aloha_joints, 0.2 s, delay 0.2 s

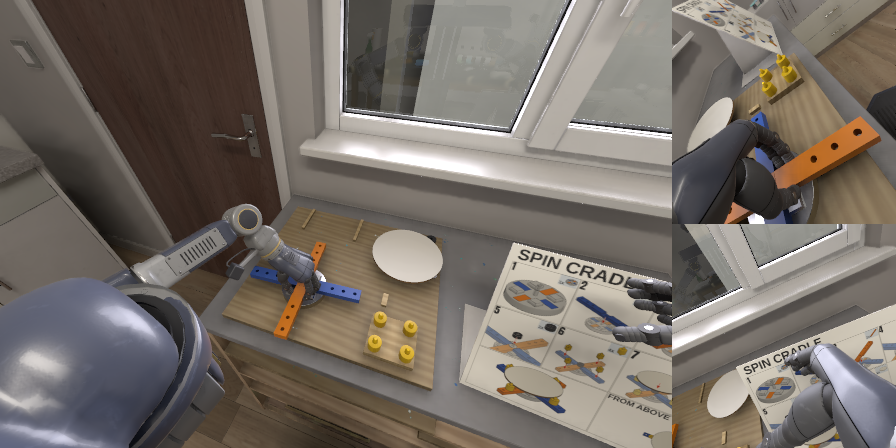R joints 81 71 -58 124 83 -72 79, 440 -203 338, 21 77 -60, 92 -36 -14, 96, tips 15 -12 123, 21 106 124, 4 106 125, -13 107 122, -28 104 102. L joints 87 64 -93 94 98 -75 -71, 389 307 59, 0 0 -100, -28 96 0, 26, tips 15 -24 124, 24 -65 126, 7 -66 125, -10 -43 56, -22 -42 51. Torso joints 637. Base. Head 29 43. Camera 105 41 644, 64 36 -68, 49 -87 0
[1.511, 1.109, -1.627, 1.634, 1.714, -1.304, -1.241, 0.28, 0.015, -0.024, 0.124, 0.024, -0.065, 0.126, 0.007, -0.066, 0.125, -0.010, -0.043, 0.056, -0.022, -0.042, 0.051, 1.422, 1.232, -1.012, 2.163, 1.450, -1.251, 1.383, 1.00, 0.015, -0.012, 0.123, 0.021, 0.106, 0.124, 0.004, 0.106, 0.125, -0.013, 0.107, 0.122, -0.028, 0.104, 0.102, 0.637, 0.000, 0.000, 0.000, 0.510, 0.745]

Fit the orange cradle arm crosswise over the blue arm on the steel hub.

[1.513, 1.112, -1.625, 1.636, 1.716, -1.307, -1.241, 0.44, 0.015, -0.015, 0.124, 0.024, -0.077, 0.126, 0.006, -0.077, 0.125, -0.010, -0.041, 0.060, -0.022, -0.041, 0.055, 1.422, 1.232, -1.012, 2.163, 1.450, -1.251, 1.383, 1.00, 0.015, -0.012, 0.123, 0.021, 0.106, 0.124, 0.004, 0.106, 0.125, -0.013, 0.107, 0.122, -0.028, 0.104, 0.102, 0.637, 0.000, 0.000, 0.000, 0.510, 0.745]
